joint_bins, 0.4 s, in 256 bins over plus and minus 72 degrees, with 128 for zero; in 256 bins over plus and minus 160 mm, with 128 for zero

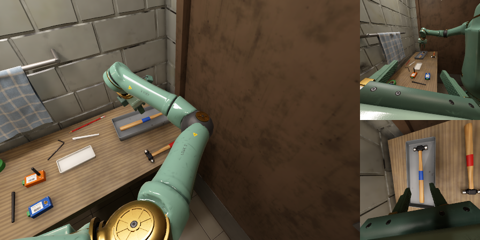R joints 85 49 -67 92 -162 120 70, 602 -351 142, 27 -24 -93, -94 -29 -20, 48. L joints -6 26 58 133 -87 111 -98, 304 315 256, 44 -90 -7, -86 -39 -33, 110. Torso joints 258. Base. Camera 10 -263 705, 60 -29 -74, -40 -92 3

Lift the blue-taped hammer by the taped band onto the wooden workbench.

140 108 99 88 141 123 134 111 128 128 128 128 128 128 128 255 128 128 128 128
